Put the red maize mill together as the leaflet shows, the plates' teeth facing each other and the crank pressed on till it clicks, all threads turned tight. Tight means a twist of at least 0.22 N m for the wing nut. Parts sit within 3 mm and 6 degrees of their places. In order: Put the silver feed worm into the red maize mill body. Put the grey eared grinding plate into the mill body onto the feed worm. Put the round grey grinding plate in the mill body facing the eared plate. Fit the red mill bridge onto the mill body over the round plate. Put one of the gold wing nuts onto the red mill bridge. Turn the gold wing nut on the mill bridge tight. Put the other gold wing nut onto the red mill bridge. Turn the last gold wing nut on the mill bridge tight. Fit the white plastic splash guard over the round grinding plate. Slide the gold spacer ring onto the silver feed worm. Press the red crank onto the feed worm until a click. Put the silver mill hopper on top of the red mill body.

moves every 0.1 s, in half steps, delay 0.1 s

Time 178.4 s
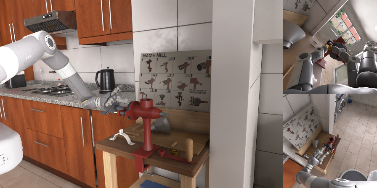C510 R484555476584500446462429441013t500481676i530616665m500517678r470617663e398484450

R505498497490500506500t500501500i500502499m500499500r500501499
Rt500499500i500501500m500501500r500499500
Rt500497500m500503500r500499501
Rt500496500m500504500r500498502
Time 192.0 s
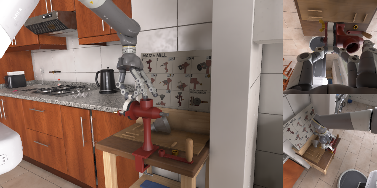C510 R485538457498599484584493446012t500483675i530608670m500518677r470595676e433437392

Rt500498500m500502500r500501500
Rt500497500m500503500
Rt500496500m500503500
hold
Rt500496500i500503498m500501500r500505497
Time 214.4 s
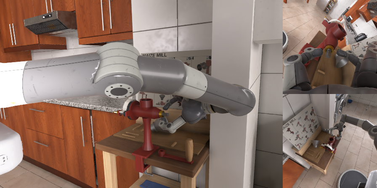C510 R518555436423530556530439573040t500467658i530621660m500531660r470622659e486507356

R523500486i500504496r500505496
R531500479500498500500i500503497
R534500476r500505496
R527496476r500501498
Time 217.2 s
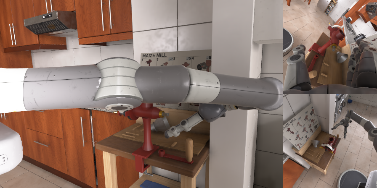C510 R528548419423530556530439573152t500408676i530591678m500590678r470589681e487513354

Rr500506496e500490506
Rr500506496e501486511
Rt500504500i500496500m500497500r500499497
R499502498498504499500t500512500i500487500m500489500r500490497
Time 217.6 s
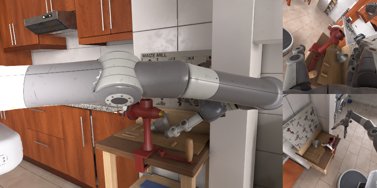C510 R528548419423530556530439573152t500407676i530591678m500590678r470588681e487511356

R497504495498512499500t500512500m500489500
R500504494496518501500t500510499i500488499m500489499e492458448
R499506496494524500500t500508500i500488500m500490500r500492499
R499510498494528500500t500507499i500488500m500489499r500489499e478438436
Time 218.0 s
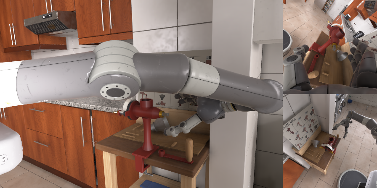C510 R527549418426530560534440572138t500418676i530579678m500579679r470578679e486505349

R498510493493532502500t500506500i500487501m500488500r500489500e476438437
R498512491493534502500t500507500i500487500m500489500r500488500
R498512493495534503500t500507500i500488500m500487500r500487500
R498512493495532503500t500508500i500489500m500488500r500488500
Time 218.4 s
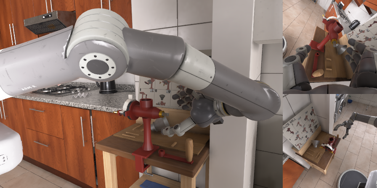C510 R527551418441533574552445565115t500427676i530563678m500565678r470566678e481493335

R498512493495532503500t500509500i500488500m500488500r500488500
R496512493497534503500t500510500i500488500m500488500r500488500
R496512493496534505500t500510500i500488500m500488500r500488500
R496512493496532505500t500511500i500488500m500488500r500488500
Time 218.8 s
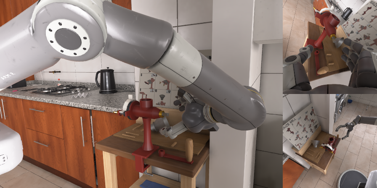C510 R527554417457533584566448554095t500434676i530551678m500552678r470553678e474484325

R495514495499530504500t500511500i500488500m500488500r500488500
R495514495501530504500t500511500i500495500m500490500r500489500
R495514495501532504500t500511500i500495500m500495500r500495500
R495514496500532506500t500511500m500497500r500496500
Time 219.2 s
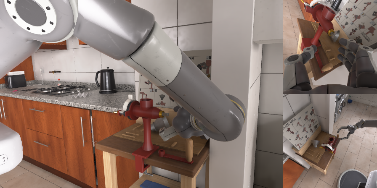C510 R527557416480533592581452535066t500447676i530536678m500537678r470537678e468477318

R495514496502532507500t500512500
R497516495503530505500t500503500i500499500r500499500
R495516495503530505500t500503499i500497499m500497499r500497499
R495514496504530507500t500504500i500499500m500499500r500499500
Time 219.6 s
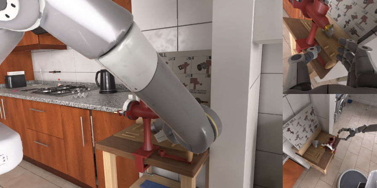C510 R527561415501531595589456514052t500459676i530534678m500534678r470534678e462474310

R495514496506532508500t500505499i500498500m500498500r500498500
R495516496507532506500t500509498i500497499m500497499r500497499
R495518495507530504500t500504500i500501500m500501500r500501500
R497518497507530504500t500504500i500499500m500499500r500499500
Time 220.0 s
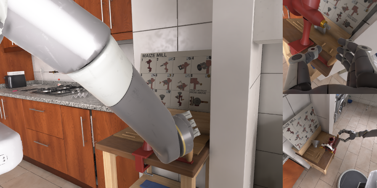C510 R526564414522528594592461490046t500463675i530532678m500532678r470532678e457478301

R497518497509530507500t500499501i500503501m500502501r500502501
R497518497509528507500
R497514497509526505500e459614432
R497510497510522503500e469596456
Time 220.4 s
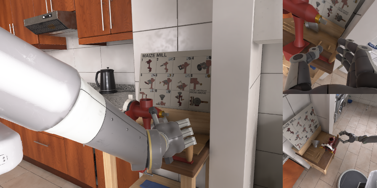C510 R526568413541524588589466468045t500465676i530533678m500533678r470533678e450495286

R494510498510520503500
R496514501510524503500e510506507
R498520499511528505500e532476528
R501522498511530505500e538476533
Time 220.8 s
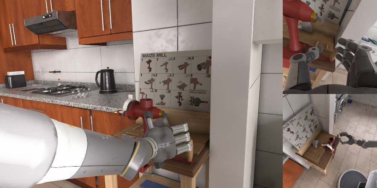C510 R525571413554518582583471451046t500464676i530534678m500533678r470533678e447508281

R499522496513530504500e538496533
R499522498514528502500e539508532
R499520498514528502500e538522533
R498520499516530502500e538536533
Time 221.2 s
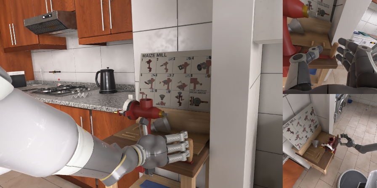C510 R525575412570513570571480433046t500464676i530534678m500533678r470533678e455506288

R498520499516530500500e538548535
R500520500517528498500e536552535
R500520500517526498500
R499520502516526500500e552526568
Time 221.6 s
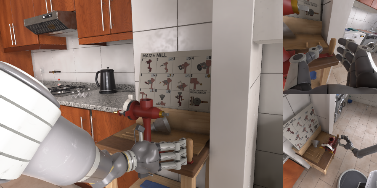C510 R525580411583506555555489417046t500464676i530534678m500533678r470533678e463515295

R501518502515524500500e572482599
R510514509511516497500e553490579
R515508506509510498500e528504547
R513500504504506499500e517496530
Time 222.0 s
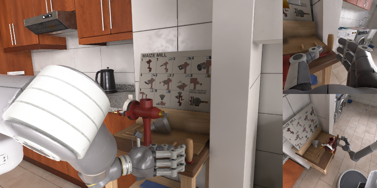C510 R526584412591501541541498409046t500464676i530534678m500533678r470533678e474517310

R511498505e512490524
Re507490512
hold
R500498500
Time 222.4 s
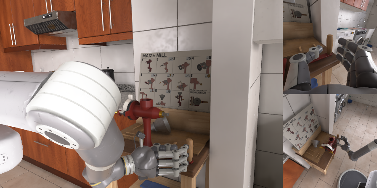C510 R528584412592500539539500408046t500464676i530534678m500533678r470533678e476516315

hold
hold
R502500501
R507500504e506492514
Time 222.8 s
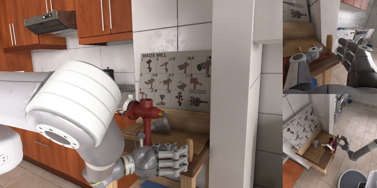C510 R528584412592500539539500408046t500464676i530534678m500533678r470533678e476516315

R516500509e513480528
R522500510e516474540
R524502511
R526500511
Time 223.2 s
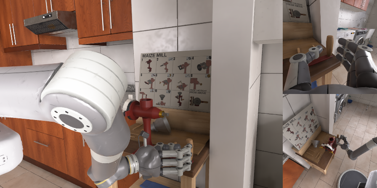C510 R532584414592500539539500408046t500464676i530534678m500533678r470533678e479512320

R525500509
R519500507
R515500506
R509500505
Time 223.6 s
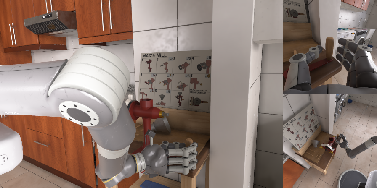C510 R537584416592500539539500408046t500464676i530534678m500533678r470533678e480511323

R505500504
hold
hold
Rt500504500i500495500m500495500r500495500
Rt500512500i500488500m500488500r500488500
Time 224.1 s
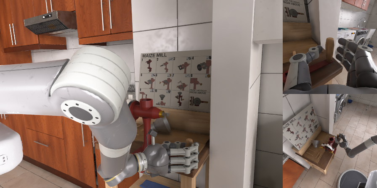C510 R538584417592500539539500408046t500464676i530534678m500533678r470533678e480511324

Ri500488500m500488500r500488500
Rt500512500i500487500m500487500r500487500
Rt500510500i500494500m500494500r500494500
Rt500499500i500494500m500499500r500494500
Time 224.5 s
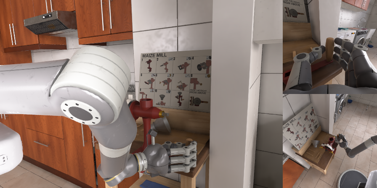C510 R538584417592500539539500408023t500475676i530521679m500521679r470520679e480511324

Rt500506497i500497498m500495498r500497498
Rt500518492i500491496m500489495r500490496
Rt500530487i500486494m500484494r500486494
Rt500532485i500485494m500483494r500484494
Rm500483494
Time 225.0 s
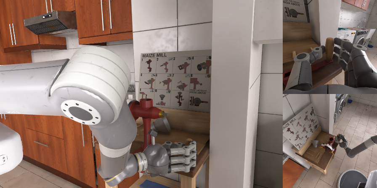C510 R538584417592500539539500408021t500476675i530519678m500520678r470518678e480511324

Rt500530486
Ri500485494
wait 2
R500492500e501488504
R500486500e503476513
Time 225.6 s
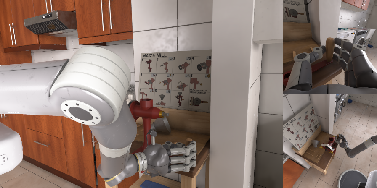C510 R538584417592500539539500408020t500477675i530519678m500520678r470518678e480511324

R500478500501500502500e502464517
R498474499505498505500e498456514
R498476499509496511500e492458498
R501484496514494516500e486464477
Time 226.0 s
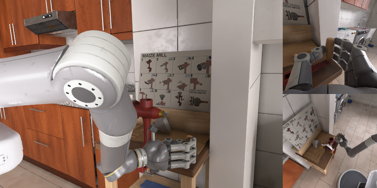C510 R538580417592501540540502408020t500477675i530519678m500520678r470519678e480503327

R504490495518492524500e480466467
R504494493522490527500
R502496492521490529500
R503496490521492529500
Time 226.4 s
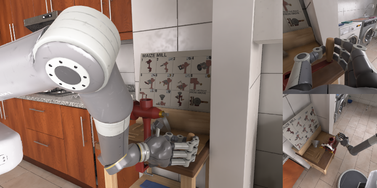C510 R539578416589510545543521412020t500477675i530519678m500520678r470519678e477496321

R505496489521492531500e470472458
R506496487521494531500
R506496487521494531500
R505498489520494533500
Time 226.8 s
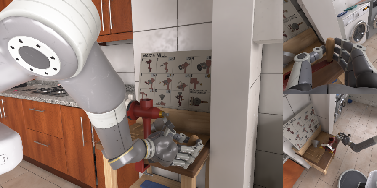C510 R539578414583521552540544420020t500477675i530519678m500520678r470519678e471490313

R505496489518496532500e472480467
R503498490518498534500e472486467
R502498494518498534500e475490470
R503498497516498533500
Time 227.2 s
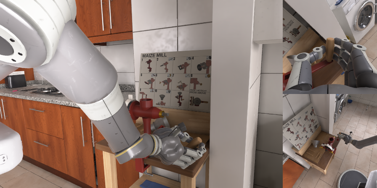C510 R540578412574532559528564429020t500477675i530519678m500520678r470519678e465486306

R502500499516500533500e486480492
R500502500516500533500e492472508
R500502506514500533500e496470515
R497504510513502535500e500478515
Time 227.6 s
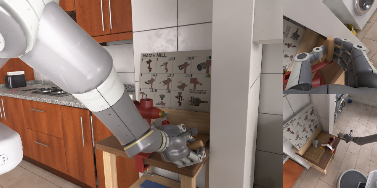C510 R540578411566541563512577437020t500477675i530519678m500520678r470519678e462482304

R496506513513504537500e503482518
R495508519511504536500e506492514
R490510528509504534500e509500513
R485510531510504532500e512500518
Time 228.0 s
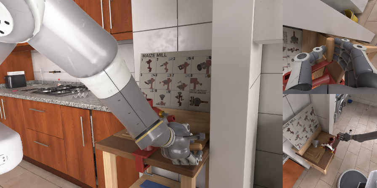C510 R539580415554552567487583446020t500477675i530519678m500520678r470519678e462478307

R484508529508504525500e511494522
R483506524504502516500t500529487m500482493r500483493e510490524
R486504515
R490500507499500502500
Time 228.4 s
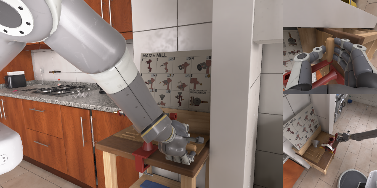C510 R536583421545557569470582451020t500477675i530519678m500520678r470519678e465478311

R495498503
hold
hold
R499498502499500502500
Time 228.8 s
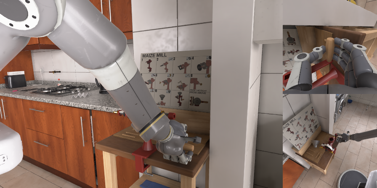C510 R535583422545558568469582451020t500477675i530519678m500520678r470519678e465476313

R498498506498500501500
R498498508
R495498509498500501500
R492498506
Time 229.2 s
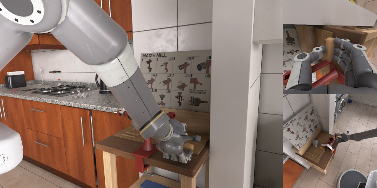C510 R534583423544559568469581450020t500477675i530519678m500520678r470519678e465474315

R490498507
R492498506
R495498503
hold
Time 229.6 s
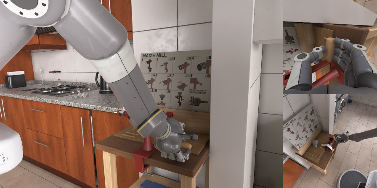C510 R533583425544559567468580450020t500477675i530519678m500520678r470519678e466472318

R498500499
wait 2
R493498504
R488498507
R487500509
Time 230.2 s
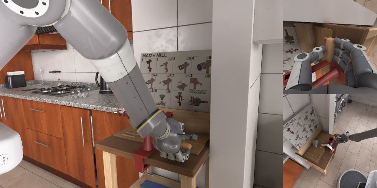C510 R532583425544559567468580450020t500477675i530519678m500520678r470519678e466472319

R490500507e501486519
R490498506499500498500
R490498506
R490500506495500495500
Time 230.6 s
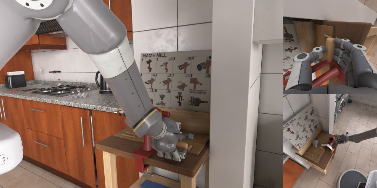C510 R530583427544559567469580450020t500477675i530519678m500520678r470519678e466468323

R492498506494500490500
R492500506493498490500
R493498504493498490500
R493498502494500492500
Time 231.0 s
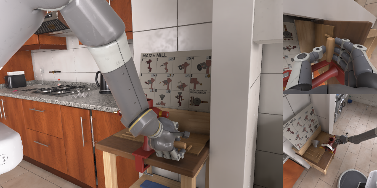C510 R529583427548559565473580447020t500477675i530521678m500520678r470517677e466464329

Rt500528487i500481493m500481493r500486495
hold
hold
R499500502505498505500
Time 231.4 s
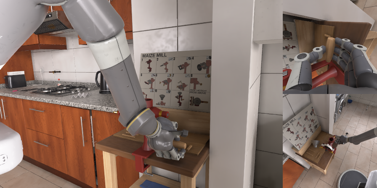C510 R528583427549559564474580445020t500477675i530521679m500520678r470517677e465462332

R502500499509498513500
R506498493507498510500
R508498494505500505500
R507498496
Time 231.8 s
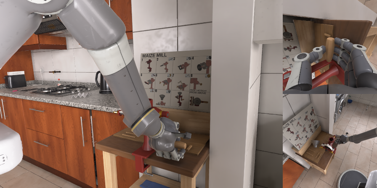C510 R529583427544560567469580449020t500477675i530519678m500520678r470518678e466467324

hold
Ri500484494r500483493
R505498495
hold
R502498499
R500500500t500522491i500488496m500486495r500487495
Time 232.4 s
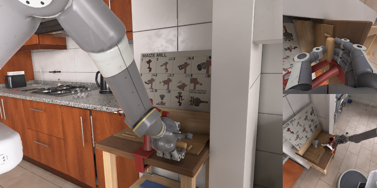C510 R529583427544559567469580449020t500477675i530519678m500520678r470518678e466468323

Rt500507498i500496499m500495499r500496499
Rt500499500i500501500m500501500r500501500
Rt500498500i500502500m500502500r500502500
Rt500497500i500503500m500503500r500503500
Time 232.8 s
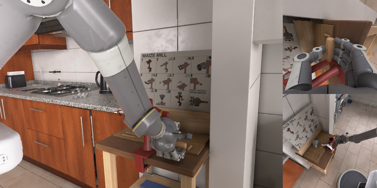C510 R529583427544559567469580450022t500476676i530520678m500521679r470519678e466468323

Rt500496500i500504500m500504500r500504500
Rt500493500i500507500m500507500r500509500
Rt500496500m500505500r500507500
hold
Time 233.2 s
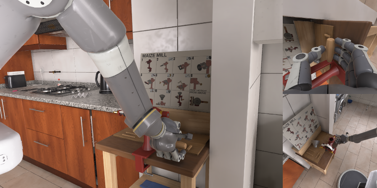C510 R529583427544559567468581450031t500472676i530524678m500526679r470524678e466468323

hold
R498500499t500498500i500503500m500502500r500502500
R494494492
R488484482
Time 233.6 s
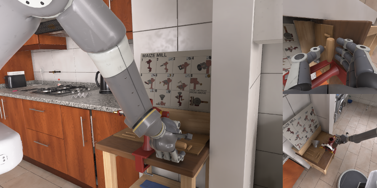C510 R529583427544559568468581450037t500469676i530529678m500529679r470529678e466468323

R481470470
R479462465
R486474477
R493492494
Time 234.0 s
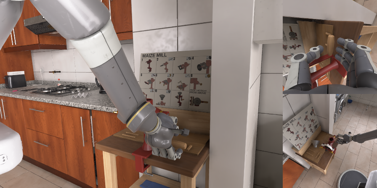C510 R525576420544559567468581450040t500467676i530531678m500530679r470530679e459463317

hold
hold
R516472496500500506500t500504500i500495500m500494500r500495500
R533444495500502516500t500505500r500494500
